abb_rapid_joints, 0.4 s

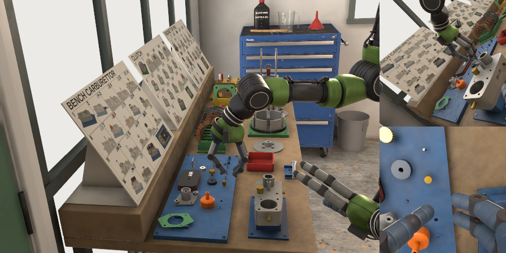R joints -13 2 96 -18 -62 -152, 536 -144 70, -1 0 -100, -98 20 1, 18, tips 0 -18 145, 12 17 146, -12 18 147. L joints 31 -19 101 59 -108 -63, 380 136 163, 56 -83 6, -51 -40 -76, 126, tips 0 75 145, 12 -74 147, -12 -74 147. Torso joints 776. Base. Camera 622 869 608, 1 -93 -37, -100 1 -6
T_ROB_R: MoveAbsJ [-13.3,2.4,95.8,-17.8,-62.4,-151.8], vmax, fine, tool0;
T_ROB_R: g_MoveTo 18.4;
T_ROB_R: Set_thumb [0.0,-18.0,145.1];
T_ROB_R: Set_index [11.5,17.1,146.2];
T_ROB_R: Set_middle [-11.5,17.8,146.6];
T_ROB_L: MoveAbsJ [31.4,-19.2,101.1,58.7,-108.1,-63.4], vmax, fine, tool0;
T_ROB_L: g_MoveTo 126.1;
T_ROB_L: Set_thumb [0.0,75.2,145.4];
T_ROB_L: Set_index [11.5,-74.1,146.5];
T_ROB_L: Set_middle [-11.5,-74.1,146.5];
Set_torso [776.4];
Set_base [0.0,0.0,0.0];

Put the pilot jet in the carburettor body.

T_ROB_R: MoveAbsJ [-9.2,3.3,91.1,-11.8,-56.3,-161.0], vmax, fine, tool0;
T_ROB_R: Set_thumb [0.0,-18.3,145.2];
T_ROB_R: Set_index [11.5,17.5,146.3];
T_ROB_R: Set_middle [-11.5,17.8,146.2];
Set_base [0.0,0.1,0.0];
